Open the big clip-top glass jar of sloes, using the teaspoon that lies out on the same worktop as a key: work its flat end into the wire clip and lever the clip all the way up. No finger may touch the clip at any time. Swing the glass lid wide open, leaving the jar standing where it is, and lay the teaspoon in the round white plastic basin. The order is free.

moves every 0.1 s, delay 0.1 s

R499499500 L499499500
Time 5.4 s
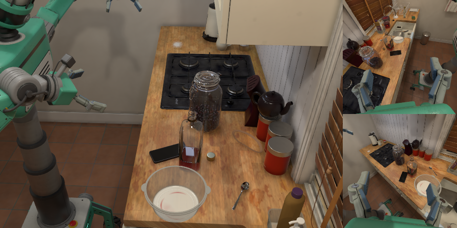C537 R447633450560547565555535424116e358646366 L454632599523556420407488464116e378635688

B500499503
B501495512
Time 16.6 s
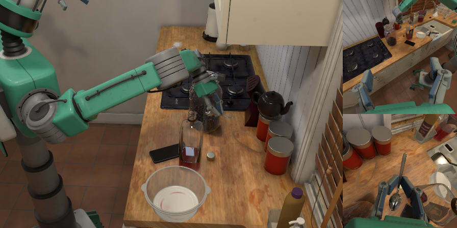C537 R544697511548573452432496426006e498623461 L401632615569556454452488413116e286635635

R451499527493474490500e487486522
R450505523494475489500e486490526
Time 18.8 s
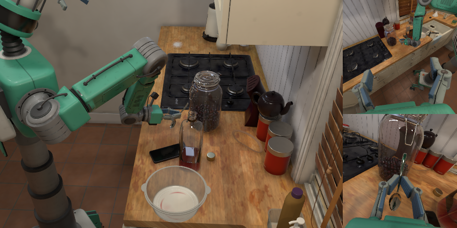C537 R509724542592525530533495406006e483633498 L401632615569556454452488413116e286634635

R500499498
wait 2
R504495501500500499500
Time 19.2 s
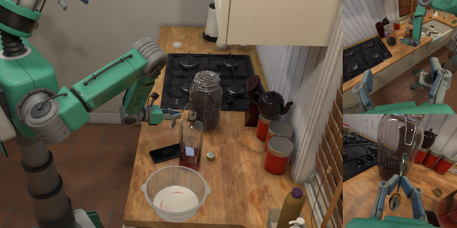C537 R509724542592525530532495406006e483634498 L401632615569556454452488413116e286634635

R508492503
R509489503501500499500
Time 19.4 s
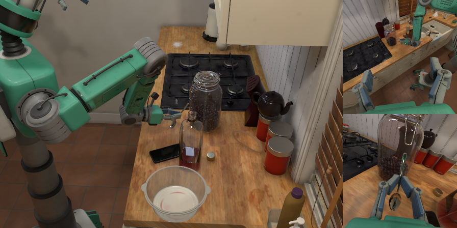C537 R509724542592525530532495406006e483633498 L401632615569556454452488413116e286634635

R507489502
R504488501
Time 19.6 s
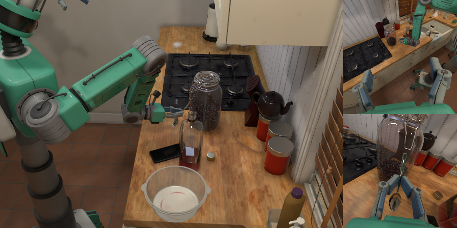C537 R511722543592524530532495406006e483632498 L401632615569556454452488413116e286634635

R503488500e501492496
R502488499e502493495
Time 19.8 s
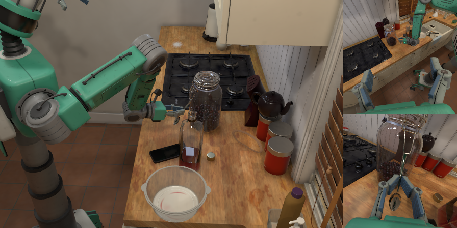C537 R512720544592524530532495406006e483630497 L401632615569556454452488413116e286634635

R502488499499500501500
R502488499499500503500
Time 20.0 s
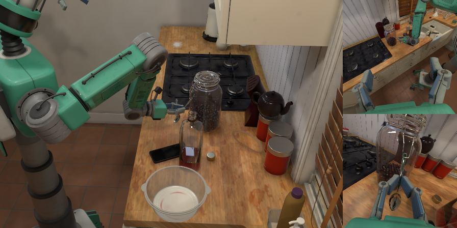C537 R513718544592524530532495406006e483628496 L401632615569556454452488413116e286634635

R500487498498500506500
R499487498496500509500
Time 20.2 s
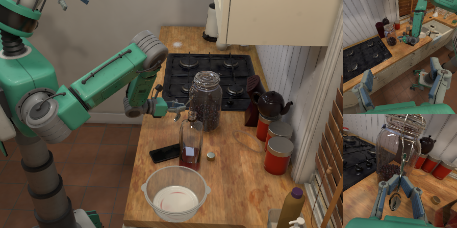C537 R513716544592526530533495406006e483625494 L402632615569556454452488413116e286634635

R498487497495500512500
R497488496494501515500e503476478
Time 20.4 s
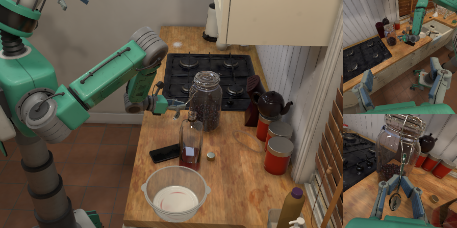C537 R513713544590533530533495406006e483621492 L401632615569556454452488413116e286634635

R496488496493501517500e503476475
R496488496493500518500e501477475
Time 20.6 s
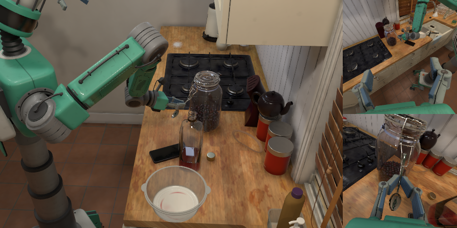C537 R512711543586543528533494406006e484616487 L401632615569556454452488413116e286634635

R496488497493500518500e500479477
R496488497492500518500e500481479
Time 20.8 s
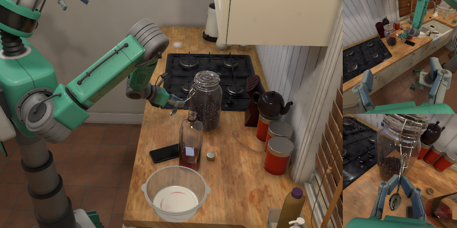C537 R512709543580554525533493406006e484611482 L401632615569556454452488413116e286634635

R496488497493500518500
R493486496495500515500
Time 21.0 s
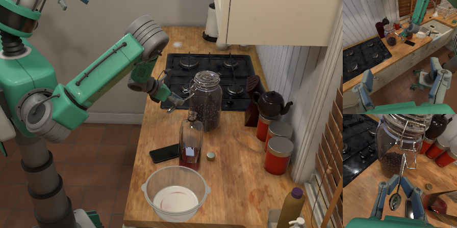C537 R511707542573565521534492406006e484606477 L401632615569556454452488413116e286634635

R491484494497501511500
R488482491498501508500
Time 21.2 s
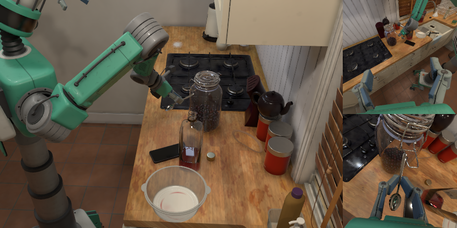C537 R510704542565574519535493407006e484603473 L401632615569556454452488413116e286634635

R487480490499501506500
R487480490499501504500
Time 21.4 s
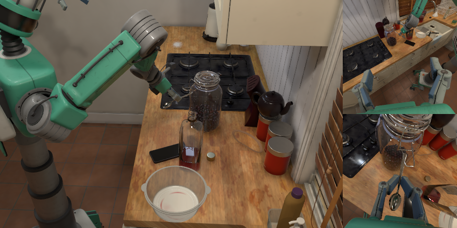C537 R507701541560578517535493407006e483600470 L401632615569556454452488413116e286634635

R488481491499502504500e496491488
R492481494499502505500
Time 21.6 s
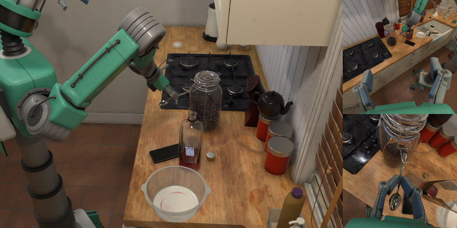C537 R505697539558580516535494406006e481597467 L401632615569556454452488413116e286634635

R497481497499501505500
R500483499498500506500
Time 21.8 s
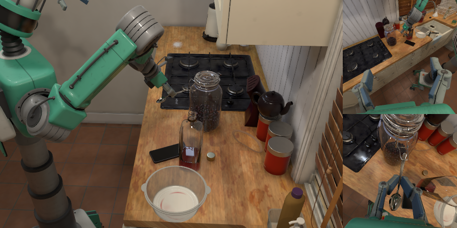C537 R503693538555582515534495406006e481595464 L401632615569556454452488413116e286635635

R501484500497501508500
R502485500497501508500
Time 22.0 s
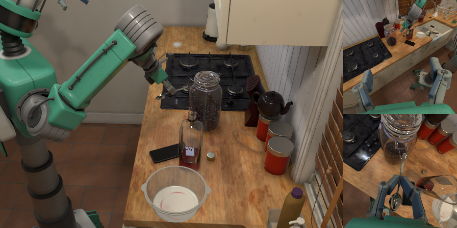C537 R503690538552584514534495406006e481594461 L401632615569556454452488413116e286634635

R503486500498500506500
R503488500499500505500
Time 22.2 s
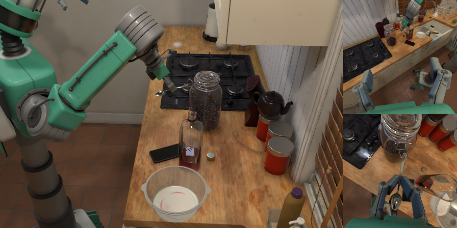C537 R503687538547588512533495406006e481594460 L401632615569556454452488413116e286634635

R502491500499500504500
R501494499
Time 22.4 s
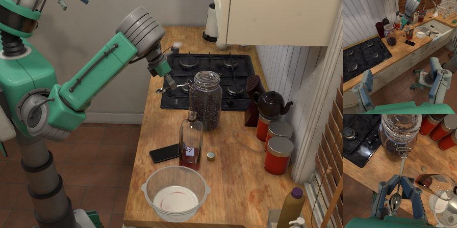C537 R504685539543590511534495406006e482595458 L401632615569556454452488413116e286635635

hold
hold
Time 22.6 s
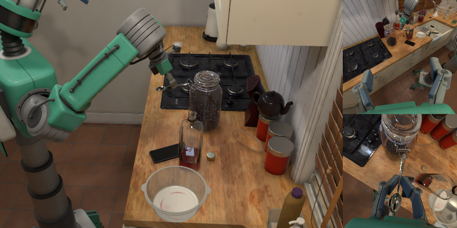C537 R504684539541591510534495406006e482595458 L401632615569556454452488413116e286635635

R495502496500500498500
R490506494501500497500
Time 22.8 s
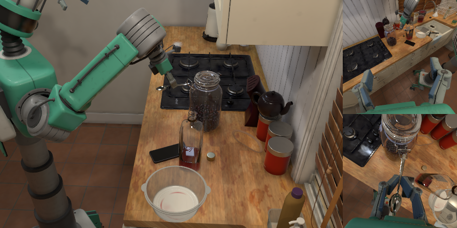C537 R504684539541591510534495406006e482595458 L401632615569556454452488413116e286635635

R485507488501500496500e497497501
R485502481501500497500
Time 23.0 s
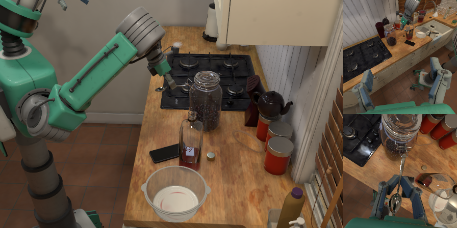C537 R502685538543590510534495406006e481594458 L401632615569556454452488413116e286635635

R491491468
R500482455500499500500
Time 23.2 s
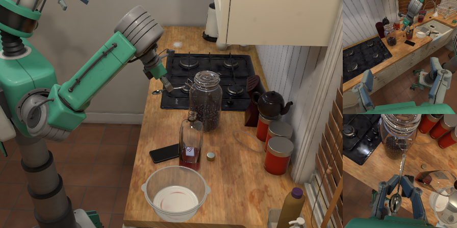C537 R499686535546588511534494406006e481593457 L401632615569556454452488413116e286635635

R505478448500499501500
R507479447500499501500e500500440
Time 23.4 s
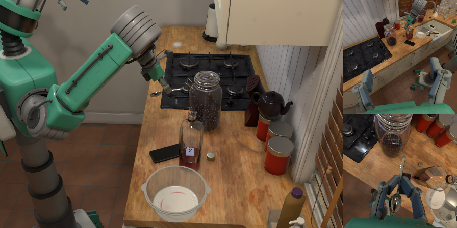C537 R499683527546588512535495406006e480590448 L401632615569556454452488413116e286635635

R509481448500499501500
R510483448499498501500
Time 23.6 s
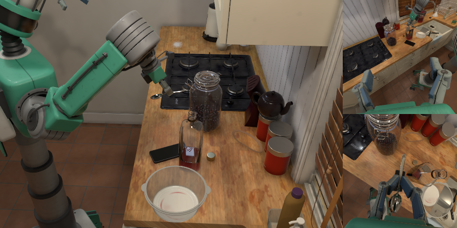C537 R500679516545588513535495407006e479590435 L401632615569556454452488413116e286634635

R511484447499498502500
R512486447499499502500e500530435
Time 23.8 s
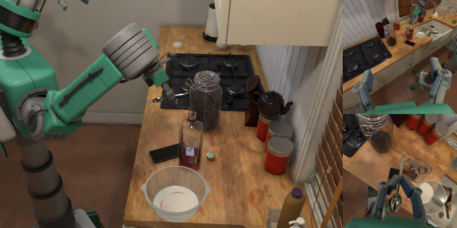C537 R502676506544589514537496407006e478592421 L402632614569556454452488413116e286635635

R514492447499499503500e509552434
R516499447499499503500e512570437
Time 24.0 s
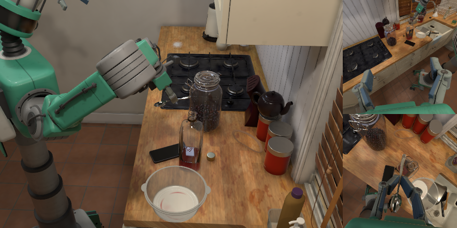C537 R504673496543589514538496408006e478597407 L401632615569556454452488413116e286635635

R517507448499499504500e509579445
R516516450498499505500e505582456
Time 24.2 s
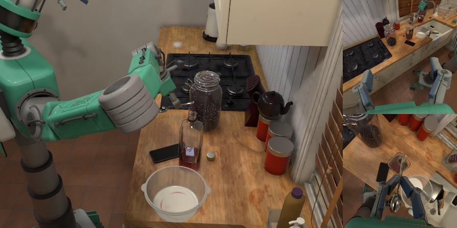C537 R507672485541590515539497408006e480611393 L401632615569556454452488413116e286635635

R512525453497499505500e498577464
R508532456498500505500e490571470
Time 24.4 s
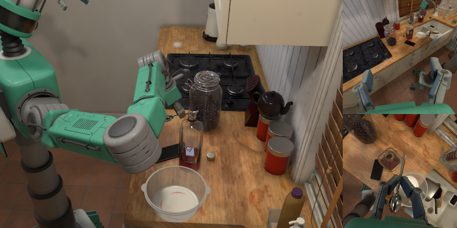C537 R511675475537592515541498409006e481629383 L402632614569556454452488413116e286635635

R502536460498501504500
R497540463498501504500
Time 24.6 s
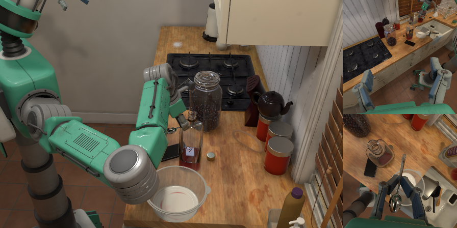C537 R513682466534593514541499409006e479644376 L402632614569556454452488413116e286635635

R492542466498501503500
R488543469499501503500
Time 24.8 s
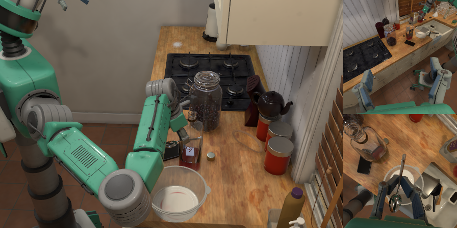C537 R512690459532594513540499409006e474657371 L402632614569556454452488413116e286635635

R484544472
R483543475
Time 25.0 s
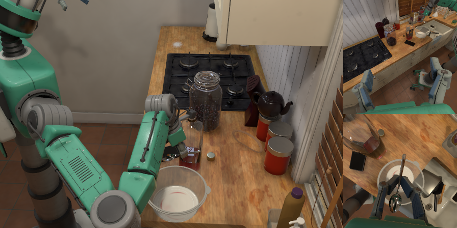C537 R510699452530595513540500408006e468670368 L402632614569556454452488413116e286635635

R484536480
R487526487
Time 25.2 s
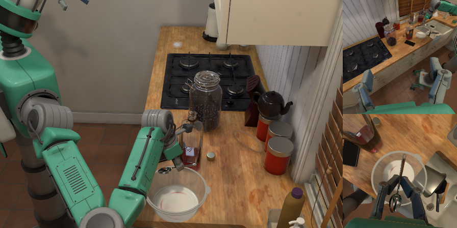C537 R507708447529595512540500408006e460680365 L402632614569556454452488413116e286635635

R493514493
R497504498500500501500
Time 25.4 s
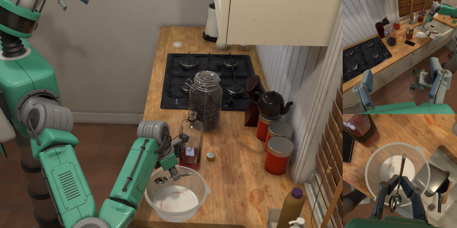C537 R504714444529595512540500408006e453685364 L401632614569556454452488413116e286635635

hold
hold
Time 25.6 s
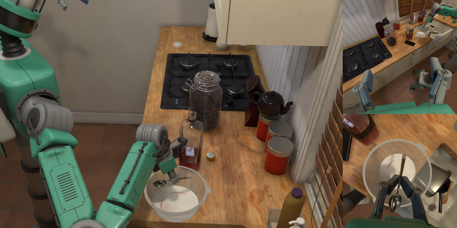C537 R504716444529595512540500408006e452685363 L402632614569556454452488413116e286634635

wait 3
R498499500
hold
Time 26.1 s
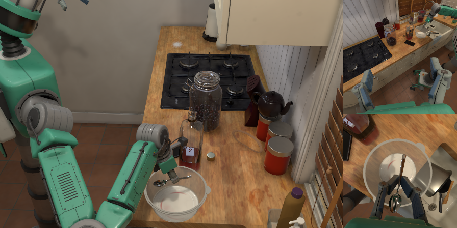C537 R504716444528595512540500408006e452685363 L402632614569556454452488413116e286634635

R499499500
hold
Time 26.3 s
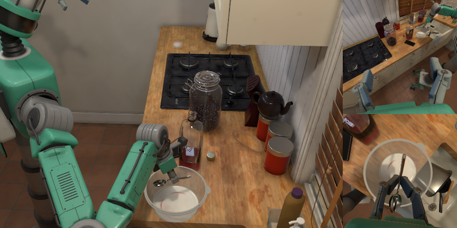C537 R504716444528595512540500408006e452685363 L402632614569556454452488413116e286634635

hold
R499508500501500498500
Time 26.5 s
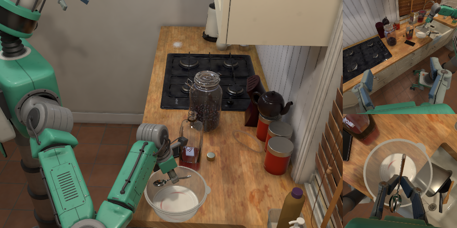C537 R504716444528595512540500408006e452685363 L402632614569556454452488413116e286634635

R500520500501499497500
R501532500501499497500e487510498
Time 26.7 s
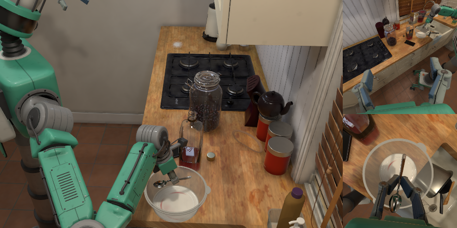C537 R504719444530595513540500408006e452686363 L402632614569556454452488413116e286634635

R502539500501500497500e488510499
R502541501e491509500
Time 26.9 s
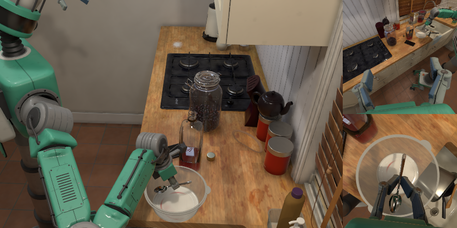C537 R504726444531594513540500409006e449687363 L401632614569556454452488413116e286634635

R502539501501500499500e493507499
R501531501e497505501
